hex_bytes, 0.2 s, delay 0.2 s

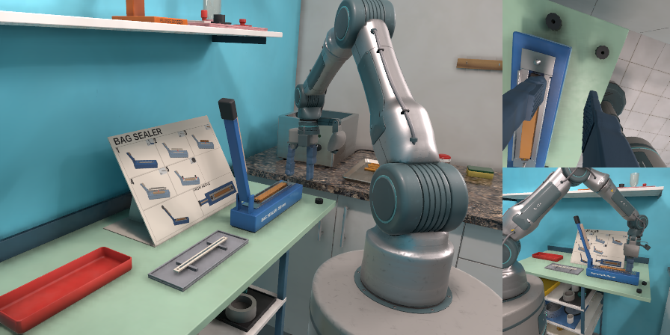R 195 404 1242, 5 99 -9, 85 -9 -51, 53. Base. Camera 514, 1 30 96, 100 -4 0

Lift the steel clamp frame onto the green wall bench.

6B77437F9827828805689800800800
